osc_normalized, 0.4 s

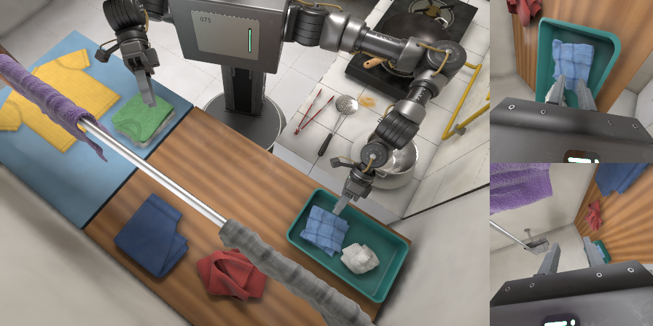R 498 -90 1162, 79 43 -43, -37 -21 -90, 45. L 573 452 858, 63 -24 -74, -69 27 -67, 24. Base. Camera 841 224 1751, -37 -9 -93, -22 98 -1

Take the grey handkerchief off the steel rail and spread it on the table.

[0.000, 0.000, 0.000, 0.000, 0.000, 0.000, 0.19, 0.010, -0.048, 0.197, 0.000, 0.000, 0.000, 0.56, 0.000, 0.000, 0.000]
